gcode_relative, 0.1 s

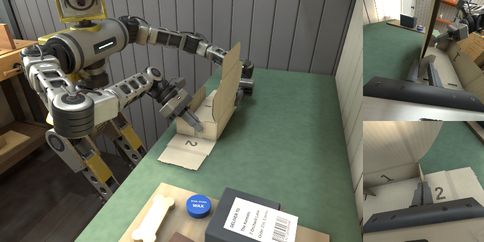R 490 -82 45, 76 0 -65, 0 -100 0, 2. L 537 119 42, 1 -97 -23, -100 -2 0, 23. Base. Camera 751 -729 492, -38 77 -52, 91 42 -4

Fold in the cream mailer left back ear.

T1 G91 G1 X0.0 Y0.0 Z0.0 A0.0 B0.0 C0.0 S0.0
T2 G91 G1 X2.0 Y-2.0 Z-0.2 A0.0 B0.0 C0.0 S13.8
